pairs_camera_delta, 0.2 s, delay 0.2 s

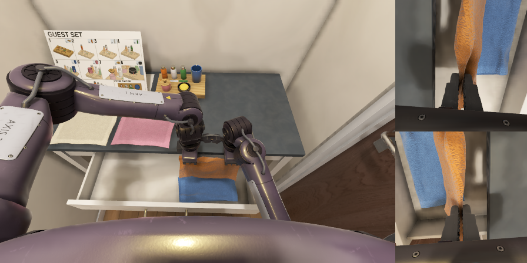R 115 107 697, 1 54 84, 3 -84 54, 4. L -25 105 699, 0 54 84, -3 84 -54, 6. Base. Head 0 57. Camera 1488, 0 -54 -84

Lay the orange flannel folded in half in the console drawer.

R: position x=+0 y=-5 z=+12 rotation rx=+0.1 ry=+0.0 rz=-0.1 grip=-4 | L: position x=+1 y=-5 z=+11 rotation rx=+0.1 ry=+0.0 rz=+0.1 grip=+1 | base forward=+0 left=+0 turn_left=+0.0 | head pan=+0.1 tilt=+0.0
